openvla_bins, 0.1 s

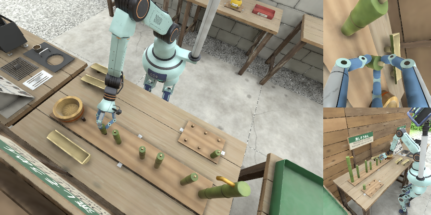R -316 98 816, -31 93 19, -85 -18 -50, 26, tips 0 -22 146, 16 9 145, -20 11 146. Base. Camera 891, 11 -53 -84

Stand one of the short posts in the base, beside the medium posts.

127 131 132 128 128 128 20 128 128 128 128 128 128 128 128 128 128 128 128
